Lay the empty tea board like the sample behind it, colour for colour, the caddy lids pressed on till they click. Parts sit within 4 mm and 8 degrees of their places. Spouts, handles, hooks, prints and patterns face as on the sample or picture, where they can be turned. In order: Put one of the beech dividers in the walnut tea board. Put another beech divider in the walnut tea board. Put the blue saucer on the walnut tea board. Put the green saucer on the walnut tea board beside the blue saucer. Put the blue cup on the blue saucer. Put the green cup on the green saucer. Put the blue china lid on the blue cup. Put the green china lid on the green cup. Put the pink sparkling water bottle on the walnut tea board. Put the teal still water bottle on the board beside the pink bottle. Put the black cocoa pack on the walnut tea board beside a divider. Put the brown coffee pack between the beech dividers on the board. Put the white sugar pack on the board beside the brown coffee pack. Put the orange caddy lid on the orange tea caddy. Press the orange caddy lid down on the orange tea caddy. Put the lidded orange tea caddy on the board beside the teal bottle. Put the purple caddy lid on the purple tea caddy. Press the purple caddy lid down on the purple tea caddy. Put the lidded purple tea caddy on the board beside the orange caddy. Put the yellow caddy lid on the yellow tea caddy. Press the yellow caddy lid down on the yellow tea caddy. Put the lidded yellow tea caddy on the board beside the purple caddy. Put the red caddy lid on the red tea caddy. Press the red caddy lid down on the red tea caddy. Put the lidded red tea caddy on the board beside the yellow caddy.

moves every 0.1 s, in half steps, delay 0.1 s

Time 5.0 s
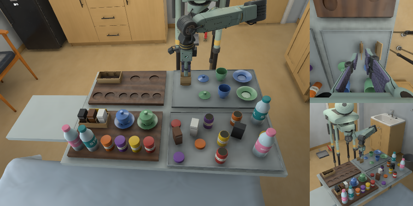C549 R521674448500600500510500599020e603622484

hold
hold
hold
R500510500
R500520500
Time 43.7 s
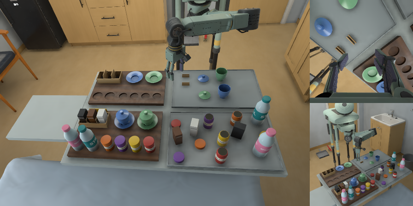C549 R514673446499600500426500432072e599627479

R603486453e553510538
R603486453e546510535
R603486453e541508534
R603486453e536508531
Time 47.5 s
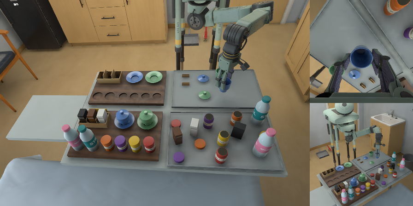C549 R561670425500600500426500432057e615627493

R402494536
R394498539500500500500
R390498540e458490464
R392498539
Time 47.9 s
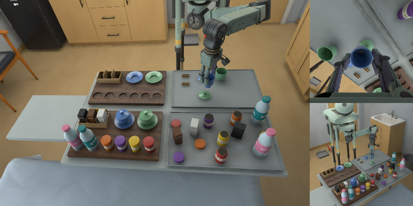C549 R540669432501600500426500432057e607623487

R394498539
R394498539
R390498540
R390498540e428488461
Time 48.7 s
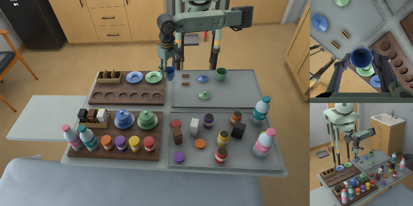C549 R494668448500600500426500432057e578620470

R392498539
R393498537
R394498539e402516479
R394496539e398524481
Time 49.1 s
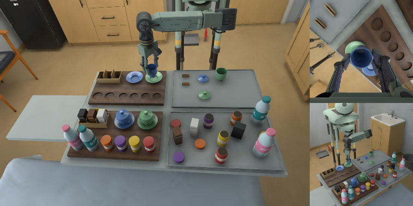C549 R471668457501600500426501432057e557620466

R402502536e404514492
R423512527
R450524517
R476530508
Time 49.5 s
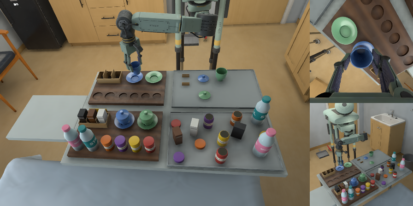C549 R452669463501600500426500432057e541622465

R494530502
R500518500
hold
R500500500
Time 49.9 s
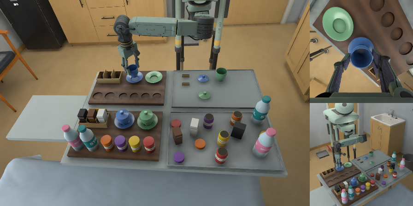C549 R451674464500600500426500432057e540624464

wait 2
R501506502
R501514502
R500524500
R498528501
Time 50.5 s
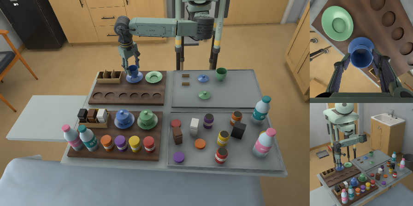C549 R451676464500600500426500432057e540625464

R498522501
R500514500500500500511
R500506500
hold
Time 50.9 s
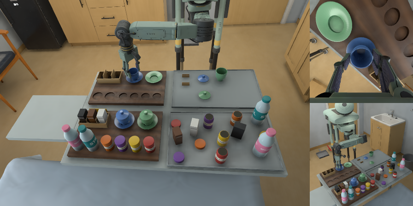C549 R451680464500600500426500432058e540627463

hold
R500498500
R502488499
R503474500500500500504
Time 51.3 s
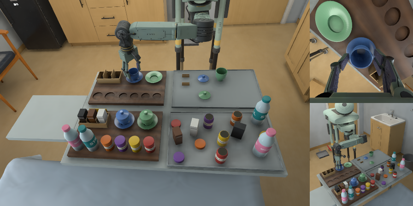C549 R450680464500600500426500432068e540626463

R510454500
R522440499
R551448495
R578468491e574490502
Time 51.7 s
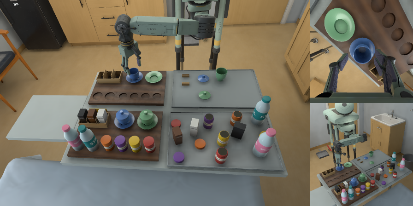C549 R454670464500600500426500432072e545621465

R600486490e594500502
R604492489e602504506
R607496490e601506512
R608496491e603510518
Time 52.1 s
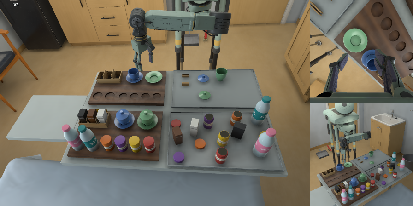C549 R474667462500600500426499432072e566622466

R610498490
R609496489
R607496490
R607496490e590522537
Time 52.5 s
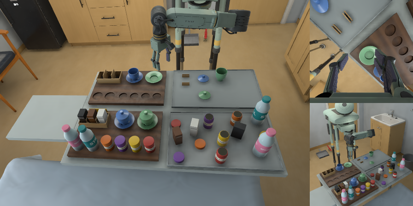C549 R497666460500600500426499432072e588624473

R607496490
R609496489
R609496489e584494569
R607496490e578490574
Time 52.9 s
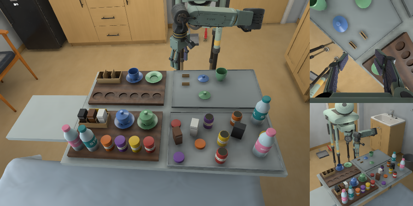C549 R520665458499600500426499432072e606627484

R606496491e570502570
R607496490e565498577
R607496490e559498579
R607496490e550492580
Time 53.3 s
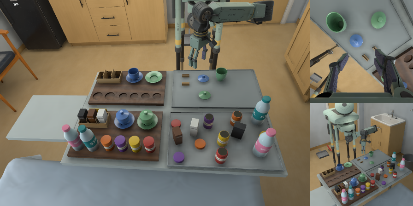C549 R543664456500600500426500432072e621627501

R604500489e541490579
R596508491
R571528495
R546548495e520514533
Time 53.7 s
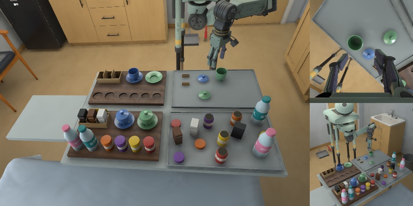C549 R564665454500600500426500432072e629629514

R520548497e510500523
R507534500e502488516
R500518500
hold
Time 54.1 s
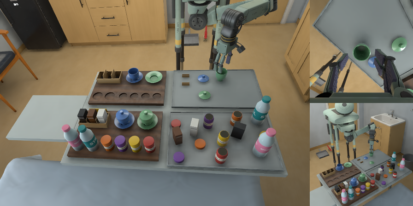C549 R568674454500600500426500432072e630628518

hold
hold
R497506500
R497516500
R498530501
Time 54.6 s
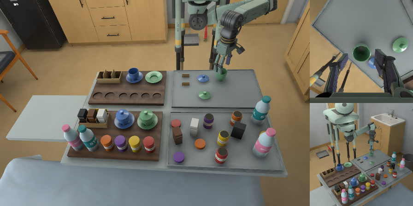C549 R568675454500600500426500432072e630629518

R498540501
R500536500
R500522500
R500510500
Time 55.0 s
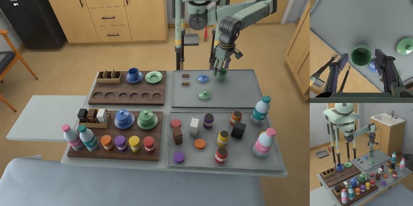C549 R568682454500600500426500432072e631632518

hold
hold
R500500500500500500481
hold
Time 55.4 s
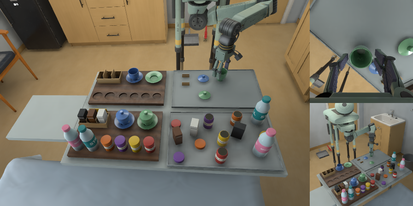C549 R568683454500600500426500432072e631632517

hold
hold
hold
hold
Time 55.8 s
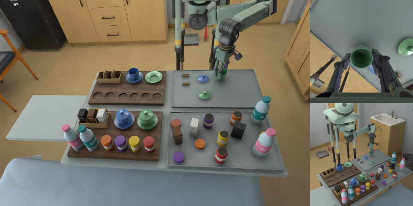C549 R568683454500600500426500432057e631632517

R500498500
R500488500
R500474500
R500452500
R496436501
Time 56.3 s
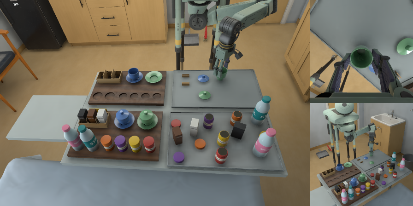C549 R568679454500600500426500432057e630629518

R477446502
R452464503
R425484506
R404494509
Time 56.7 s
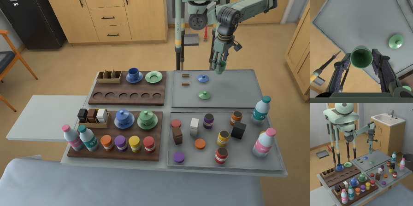C549 R561669454500600500426500432057e625623513

R393498510
R390498510e451494424
R390496510e447510415
R392498509e440500423
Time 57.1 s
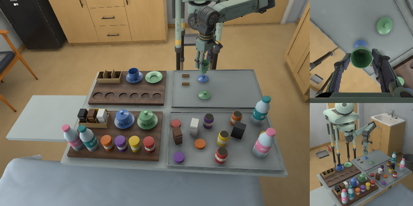C549 R538669457501600500426501432057e615620497

R394498509e432500426
R390496510e424508422
R390498510e417500432
R390496510e412504436
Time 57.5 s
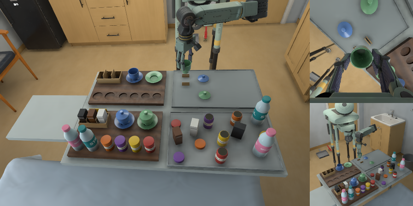C549 R515668458501600500426501432057e598620481

R393496510e409514438
R394498509e407504449
R397498509e405492463
R402500509
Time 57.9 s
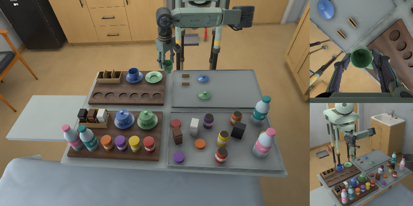C549 R492668460501600501426501432057e578620470

R426512505
R452526503
R478532501
R494528502
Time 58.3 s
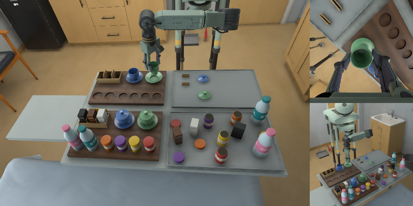C549 R478671462501600500426501432057e567620467

R500516500
R502506499
hold
hold
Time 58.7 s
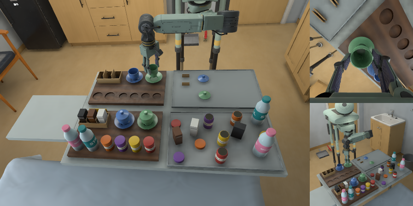C549 R478674462500600500426500432057e568621467

hold
R500506500
R500514500
R500522500
R500526500
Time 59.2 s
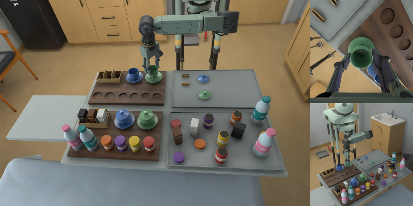C549 R478677462500600500426500432057e568622467

R500522500
R500514500500500500511
R502506499
R500502500
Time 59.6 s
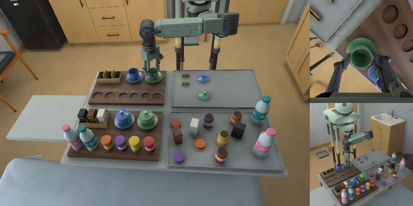C549 R478680462500600500426500432063e568624466

hold
R500498500
R500488500
R500472500
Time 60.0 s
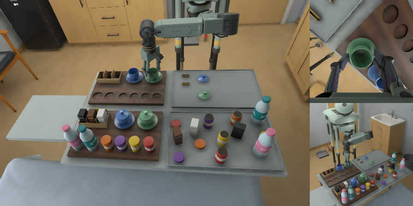C549 R478679461500600500426500432068e568623466

R503452500
R507436500500500500460
R529446498e524484512
R554462495e549496516
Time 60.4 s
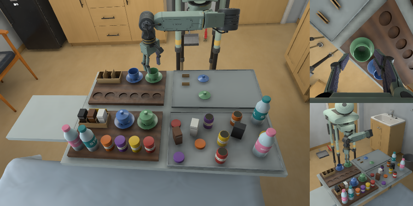C549 R480668461500600500426500432064e570619469

R584478492e577504523
R601484492e593508531
R607496493e596516535
R610510490e597524540
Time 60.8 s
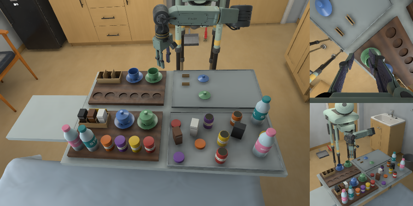C549 R500665460500600500426500432031e588621475

R612518489e595530544
R610520490e591534549
R610520490e585536554
R607518490e580530560
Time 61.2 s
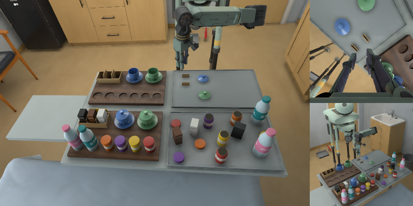C549 R523669458499600500426500432028e607628485

R604518492e573504575
R595520494e562500573
R571530495
R544542495
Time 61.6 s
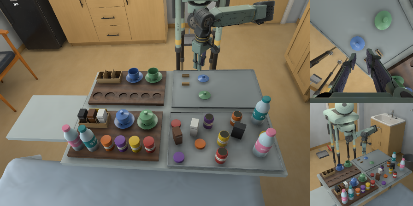C549 R543673457500600500426500432028e621631499

R518542497
R506532501
R500518500
hold
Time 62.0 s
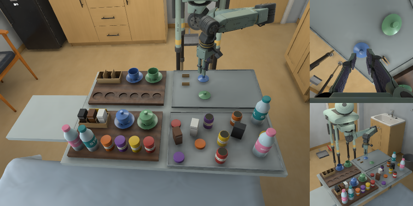C549 R546680456500600500426500432028e623634500

hold
hold
R500506500
R500516500
R500528500
